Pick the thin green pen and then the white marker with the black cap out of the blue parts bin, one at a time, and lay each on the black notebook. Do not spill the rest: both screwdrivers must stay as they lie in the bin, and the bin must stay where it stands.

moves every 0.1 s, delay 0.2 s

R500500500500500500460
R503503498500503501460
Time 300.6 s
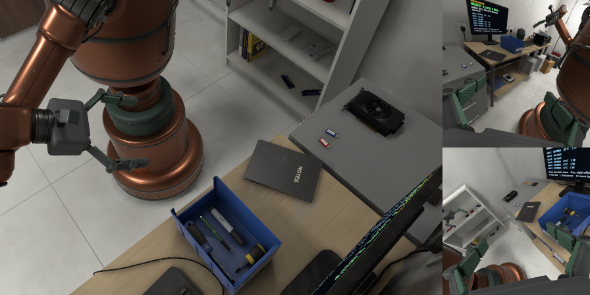C557 R454644354577554534526522406138e359669376 L522667505478539411403504525138e467674611

R507507495499507503460
R512513492498512506460
R516517489497516508460
R518520487497519509460
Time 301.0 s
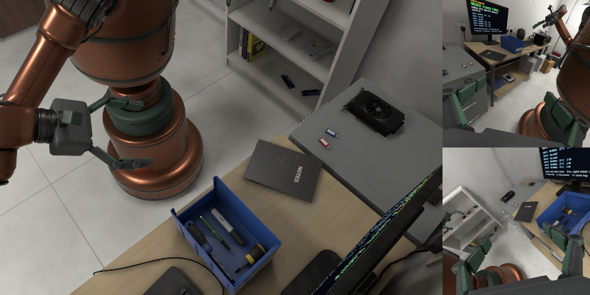C557 R456646352578556528519522404116e358668376 L522667505478539411403504525138e467674611

R519521486497520508460
R519521485497521507460
R520521486497521507460
R520521486497522506460
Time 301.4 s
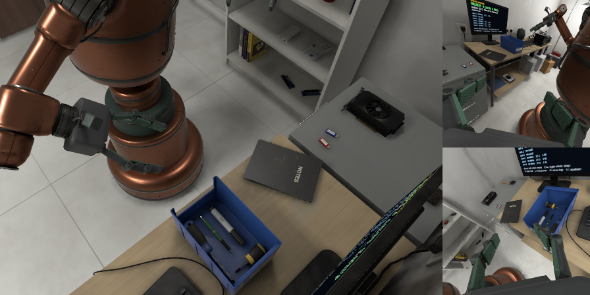C557 R463654348575565508493519402080e356667376 L522667505478539411403504525138e467674611

R520521486496522506461e507500492
R519521486496522505500
R519521486496521505500
R519521486496521504500
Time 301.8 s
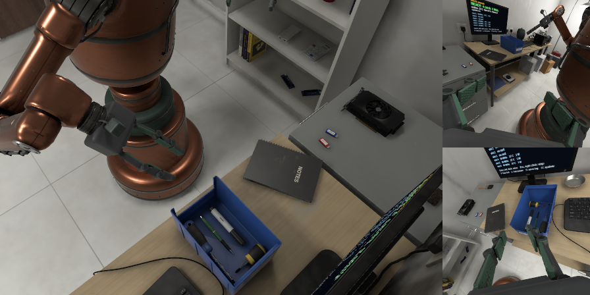C557 R471662343569571485466513407044e358666374 L522667505478539411403504525138e467674611

R519521486495521504500
R519521486495522503500
R519521486495522502500
R521525484495521501500
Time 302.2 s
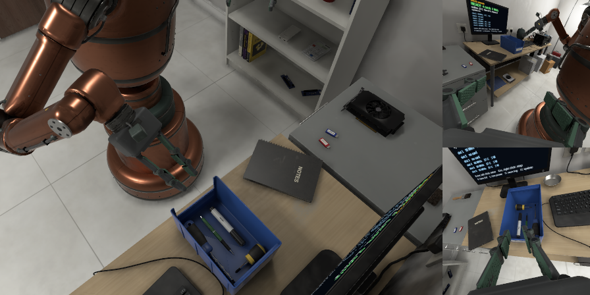C557 R478669337559572464442506419032e365668368 L522667505478539411403504525138e467674611

R523533479494519501500
R524541475495515501500
R524548473497510501500
R520545475499505500500
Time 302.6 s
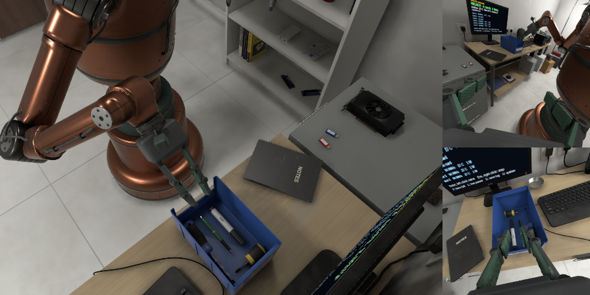C557 R486681330547570446424501435032e376673365 L522667505478539411403504525138e467674611

R516538480
R509525487
R504513494
hold
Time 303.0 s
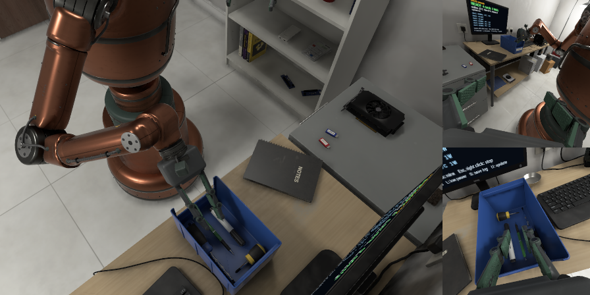C557 R492695323544570443421500439032e381678368 L522667505478539411403504525138e467674611

hold
hold
hold
hold
R503510497502500502488
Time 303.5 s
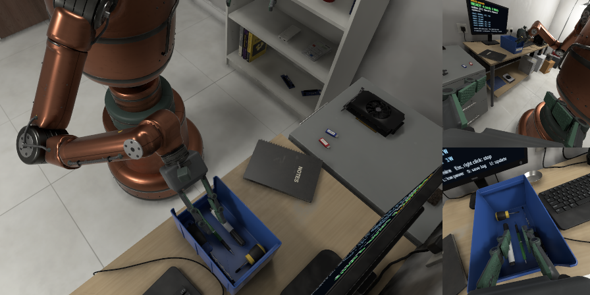C557 R493696322545569443421500438032e381678368 L522667505478539411403504525138e467674611

R506521494504501504500
R507528493505501504500
R505528494
R503524496502500501500
R502521497
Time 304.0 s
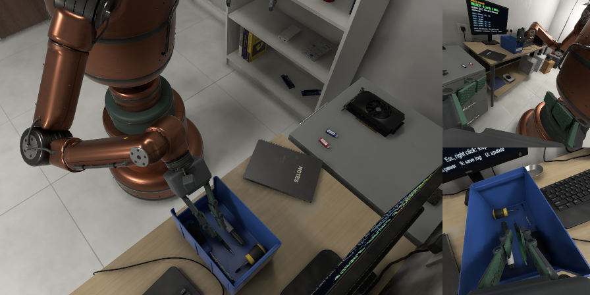C557 R494703320541574446421500439020e384680368 L522667505478539411403504525138e467674611

R501514498
R500507499
hold
hold
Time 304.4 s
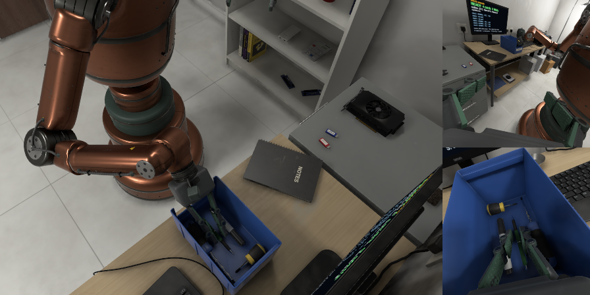C557 R495710319541574447421500439020e384681369 L522667505478539411403504525138e467674611

R500500500500500500488
hold
hold
hold
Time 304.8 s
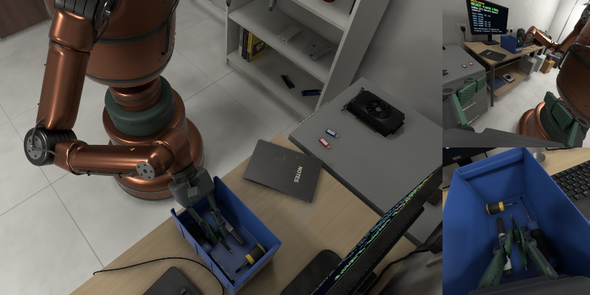C557 R495710319541574447421500439017e384681369 L522667505478539411403504525138e467674611

hold
hold
R500490501500500500497
R500479501
R500463500
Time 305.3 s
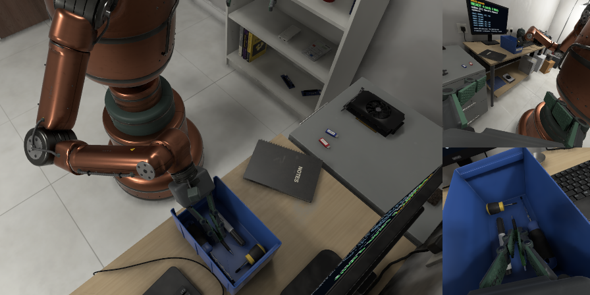C557 R495710319541574447421500439009e384681369 L522667505478539411403504525138e467674611

R500454500
R500448500
R500448501
R500456500
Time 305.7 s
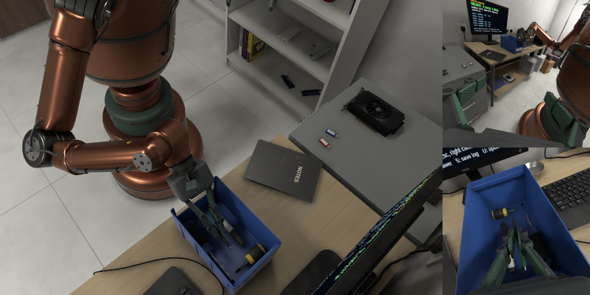C557 R495697320541574447421500439009e386676363 L522667505478539411403504525138e467674611

R500467500
R500482500
hold
hold
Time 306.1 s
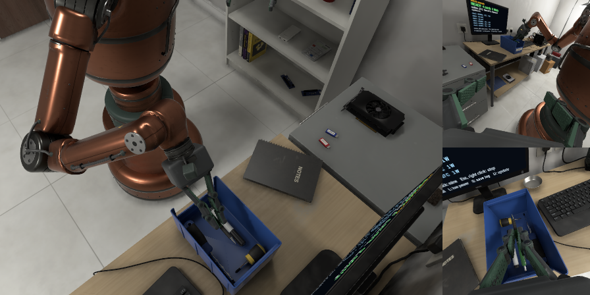C557 R495682320541574447421500439009e390672357 L522667505478539411403504525138e467674611

hold
R508491508500498500500
R516482517500497500500
R528475529500495500500e529485480
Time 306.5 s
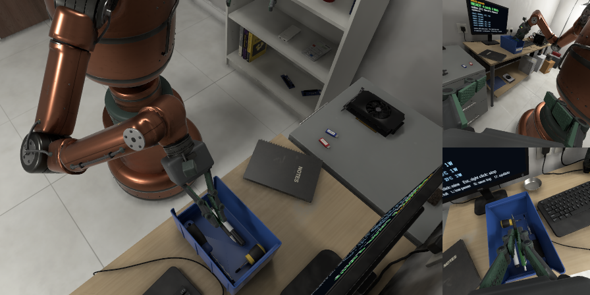C557 R496681320541574447421500438009e391671357 L522667505478539411403504525138e467674611

R536477538500493500500e532476474
R542486544500491500500e532467471
R544496547500490500500e535475477
R544503547500489500500
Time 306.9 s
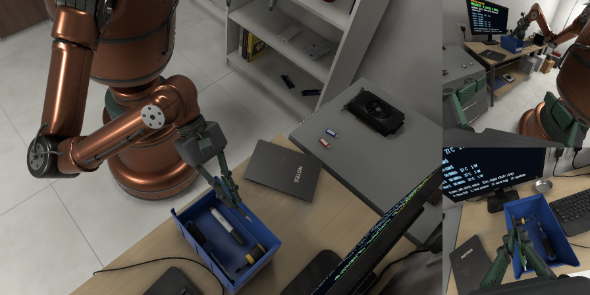C557 R507673332545574450426500432009e402664348 L522667505478539411403504525138e467674611

R544507548501489500500
R545507548501488500500
R545508548501488500500
R545511548501488499500
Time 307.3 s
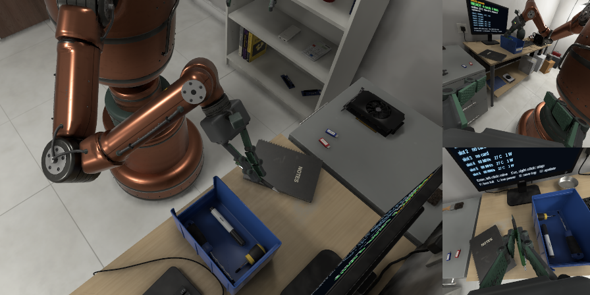C557 R523675349551574456435499424009e417661345 L522667505478539411403504525138e467674611

R543517547501488499500
R540526544500487499500
R536535539500487500500e520521517
R529547531501487500500e505523517
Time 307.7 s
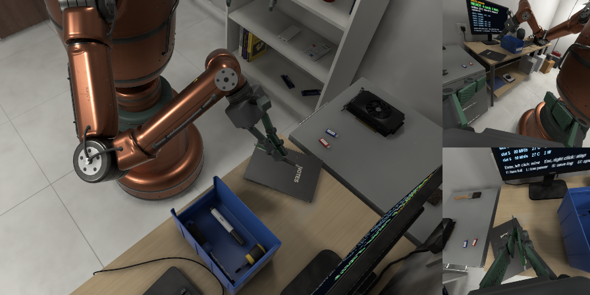C557 R539680366557574464447499415009e432665348 L522667505478539411403504525138e468674611

R521553523501488500500e493523516
R511552513501490499500
R504544507500493499500
R500534502
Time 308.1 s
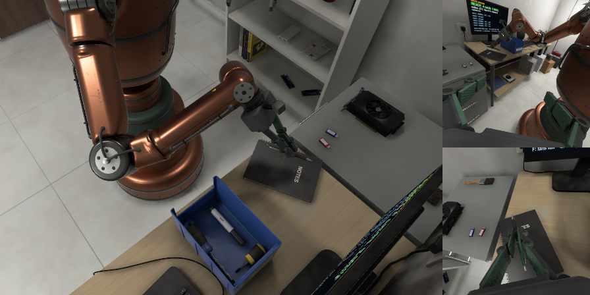C557 R547697375561575473460499408009e433672354 L522667505478539411403504525138e467674611

R500525501
R499515499
R500507499
hold
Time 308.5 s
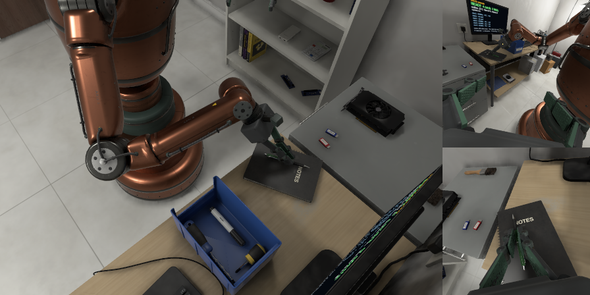C557 R548706376563574474463499407007e429675356 L522667505478539411403504525138e467674611

hold
hold
R498501500
R498495500501500502524
R499488500
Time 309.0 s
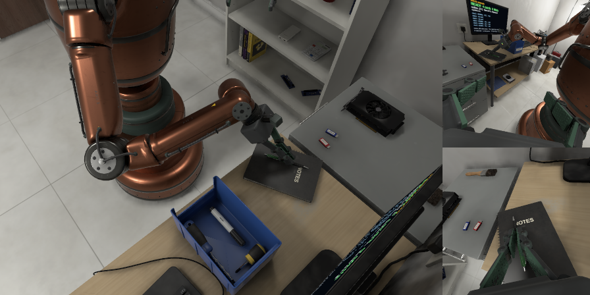C557 R548706376563573474463500407006e428675356 L522667505478539411403504525138e467674611

R500483500
R500486500
hold
R500498500
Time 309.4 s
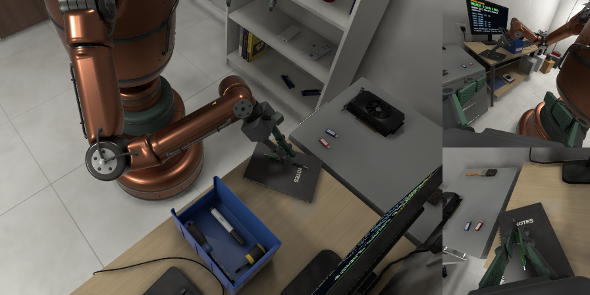C557 R548702376562574475463500407023e430673355 L522667505478539411403504525138e467674611

hold
hold
hold
hold
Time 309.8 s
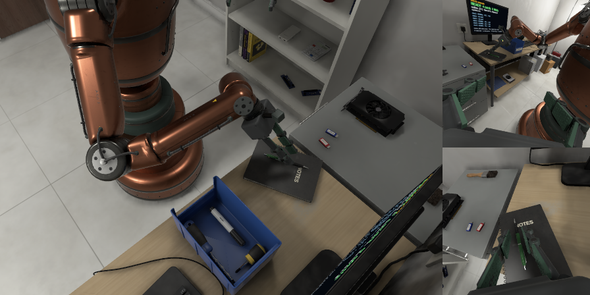C557 R548701376562575475463500407030e430673354 L522667505478539411403504525138e467674611

R498488501500500499504
R497474501500501499500
R492457502500502499500
R487449501501504499500
R479446496501505498500
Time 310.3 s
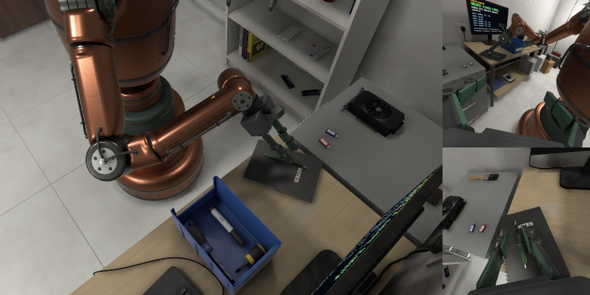C557 R546694376562574474462500408034e432671353 L522667505478539411403504525138e467674611

R471450488501505498500
R464458478500506498500
R459468470500506498500e465486487
R456479464500506498500
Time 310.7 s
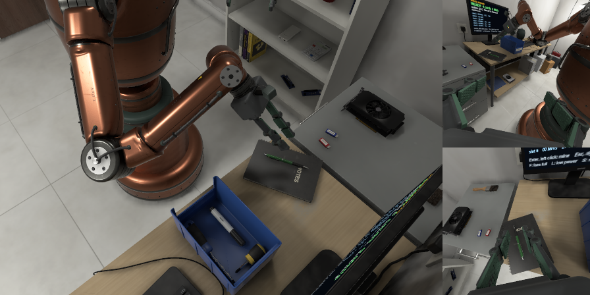C557 R537676373563572471456502410034e429664348 L522667505478539411403504525138e467674611

R455488460501506499500
R454495457501506499500
R455498456500506498500
R455500456500505498500
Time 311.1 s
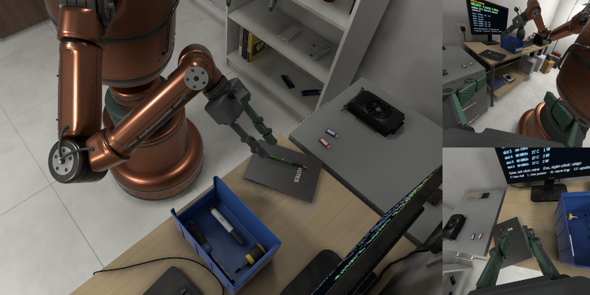C557 R522670359562572468450504413034e411661345 L522667505478539411403504525138e467674611

R455501457500505498500
R456504456500505499500
R458509456500506499500
R465521458500505499500
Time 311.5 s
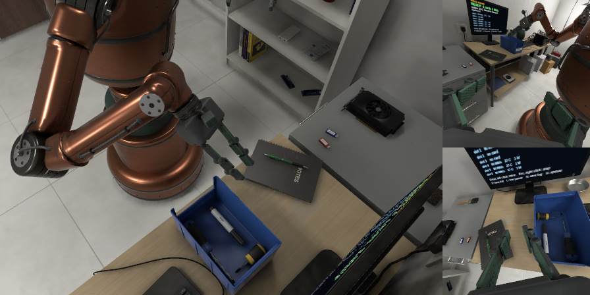C557 R506670343562570465446506416034e388662351 L522667505478539411403504525138e467674611

R473535463500505498500
R487547473
R498553482
R505547490499501500500
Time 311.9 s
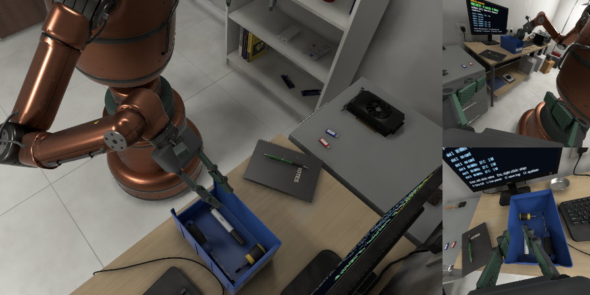C557 R495681330561569462441508420034e374667361 L522667505478539411403504525138e467674611

R506537495
R505520498
hold
hold
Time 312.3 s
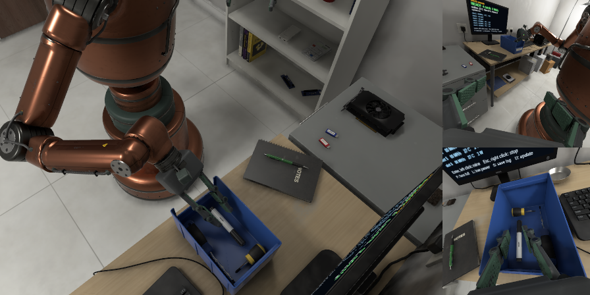C557 R497695327561569461440507420034e374672366 L522667505478539411403504525138e468674611

R499500501
hold
hold
hold
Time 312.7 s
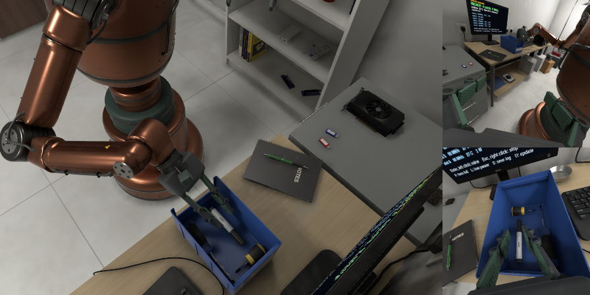C557 R497696327561569461440507420034e374672366 L522667505478539411403504525138e468674611

R505510497500500501494
R510520494499500501500
R512528494499499501500
R510528495
R506524498
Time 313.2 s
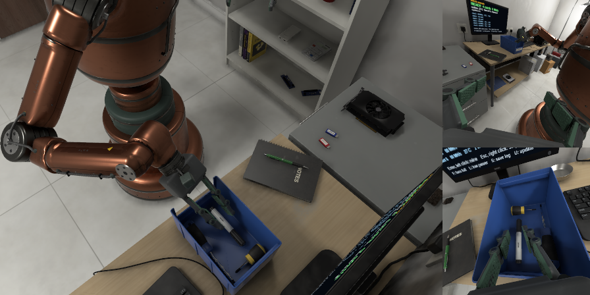C557 R500700326560569460440506420034e376674366 L522667505478539411403504525138e467674611

R504521499
R502514500
R500508500
R500502500
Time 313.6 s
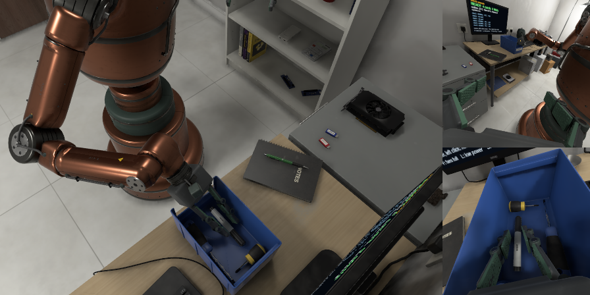C557 R502709325560569461441506420028e378677368 L522667505478539411403504525138e467674611

hold
hold
R500500500500500501484
hold
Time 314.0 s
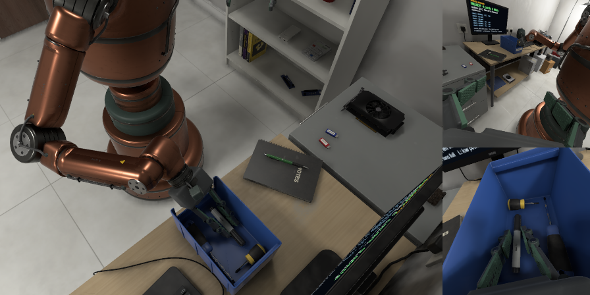C557 R502710325561569461441506419028e377677369 L522667505478539411403504525138e467674611

hold
hold
hold
hold
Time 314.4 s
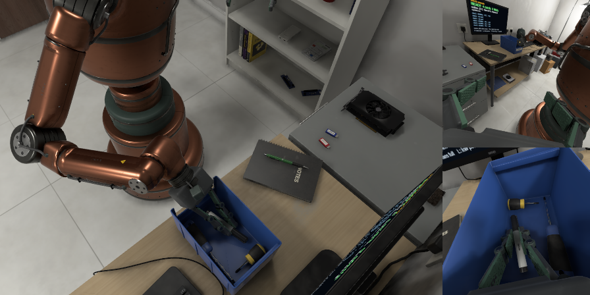C557 R502710325560570461441505419016e378677368 L522667505478539411403504525138e467674611

R500500500500500500494
hold
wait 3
R499490500
R499478499
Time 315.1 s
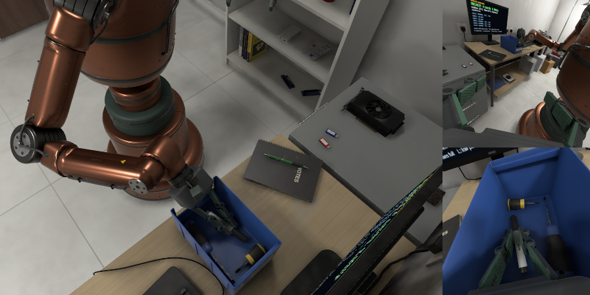C557 R502710325560570461441505419016e378677368 L522667505478539411403504525138e467674611

R499463498
R499454498
R499448498
R498448498
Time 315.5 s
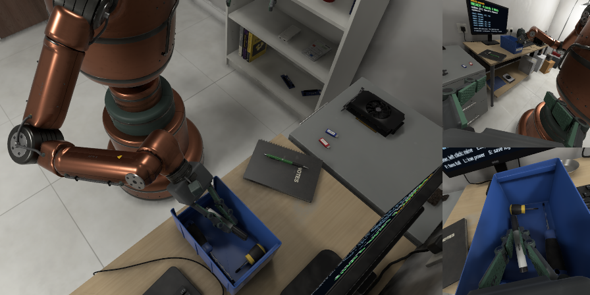C557 R502699324560570461441505419016e378674364 L522667505478539411403504525138e467674611

R499456498
R499468499
R500482499
R500492500
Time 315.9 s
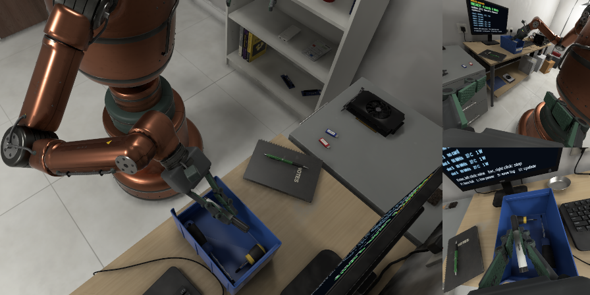C557 R501683323560570461441505419016e380667358 L522667505478539411403504525138e467674611

hold
hold
hold
R504488504
R511477510500499500500
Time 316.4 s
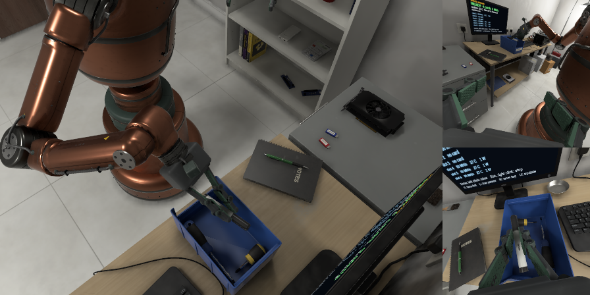C557 R501681323560570461441505419016e381667357 L522667505478539411403504525138e467674611

R524474522499498500500
R534482532499496501500
R542493540499495501500
R544501543499495501500
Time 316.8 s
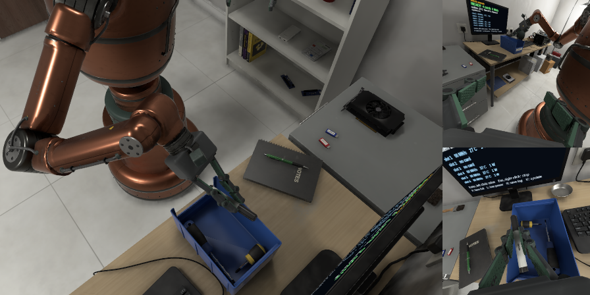C557 R508674330561569461443504418016e389664352 L522667505478539411403504525138e467674611

R545506544500495500500
R545509544500494500500
R544513543499494500500
R543519541499494501500
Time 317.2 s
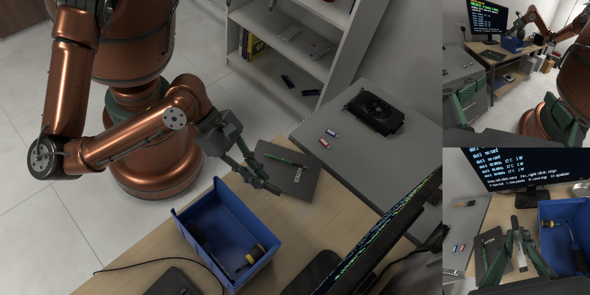C557 R524675345562570464448503415016e406665348 L522667505478539411403504525138e468674611

R539528538499494501500
R535536534500494501500
R526547526500494500500
R518552519500495500500
